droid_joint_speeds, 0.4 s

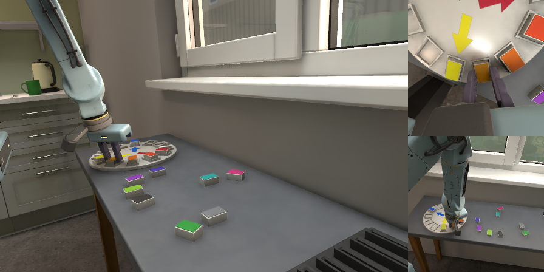R joints 52 45 24 128 -29 8 -52, 427 -183 34, 18 16 -97, 67 -74 1, 23. Torso joints 515. Camera 299 -921 245, 48 85 -24, 86 -51 -7

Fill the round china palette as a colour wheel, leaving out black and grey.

[0.01, 0.00, 0.00, 0.00, 0.00, -0.01, 0.00, 0.47, 0.000]
